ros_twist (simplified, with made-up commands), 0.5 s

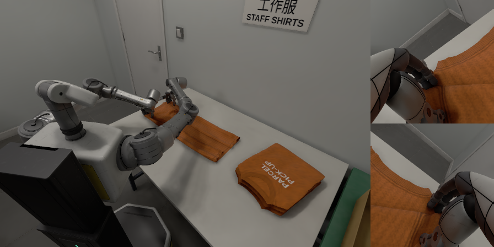R 835 -144 20, 0 -1 -100, 59 81 -1, 47, tips 13 19 134, 25 82 135, 6 82 135, -12 83 132. L 666 -22 18, 1 1 -100, -60 -80 -1, 46, tips 14 -20 134, 25 -82 136, 6 -82 135, -11 -83 131. Base. Camera -345 -465 792, 77 14 -63, 16 -99 -2

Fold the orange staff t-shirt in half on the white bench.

right_twist: {linear: {x: 0.001, y: 0.001, z: -0.004}, angular: {x: -0.04, y: 0.04, z: 0.00}}
right_gripper: {position: 0.047}
right_thumb: {thumb_x: 0.000, thumb_y: 0.000, thumb_z: 0.000}
right_index: {index_x: 0.000, index_y: 0.000, index_z: 0.000}
right_middle: {middle_x: 0.000, middle_y: 0.000, middle_z: 0.000}
right_ring: {ring_x: 0.000, ring_y: 0.000, ring_z: 0.000}
left_twist: {linear: {x: 0.001, y: 0.001, z: 0.001}, angular: {x: 0.00, y: 0.00, z: 0.00}}
left_gripper: {position: 0.048}
left_thumb: {thumb_x: 0.000, thumb_y: 0.000, thumb_z: 0.000}
left_index: {index_x: 0.000, index_y: 0.000, index_z: 0.000}
left_middle: {middle_x: 0.000, middle_y: 0.000, middle_z: 0.000}
left_ring: {ring_x: -0.002, ring_y: 0.001, ring_z: 0.002}
cmd_vel: {linear: {x: 0.000, y: 0.000}, angular: {z: 0.000}}
